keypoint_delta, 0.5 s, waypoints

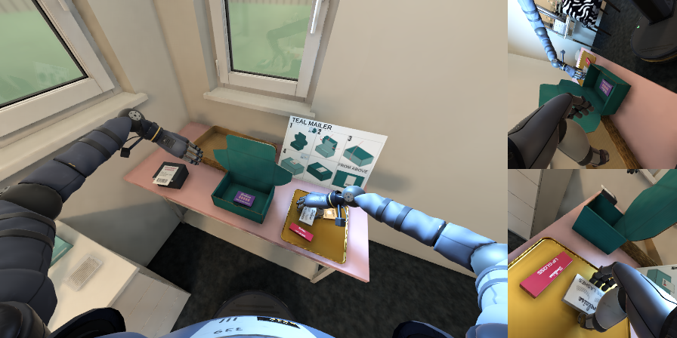R 239 683 351, 0 100 0, -89 -1 46, 56, tips 15 11 125, 21 83 126, 4 82 125, -12 82 122, -27 79 110. L -267 480 498, 19 87 46, -85 -9 51, 76, tips 15 -2 124, 21 -92 126, 4 -92 125, -12 -93 122, -27 -94 107. Base. Head 2 48. Camera 1462, 0 74 67, 100 0 0

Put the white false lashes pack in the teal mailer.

R500500500483500509517500491t500511499i500493499m500495499r500495500l500497500 L500500500496500502504500498t500500500i500500500m500500500r500500500l500500500 B500500500 E501500
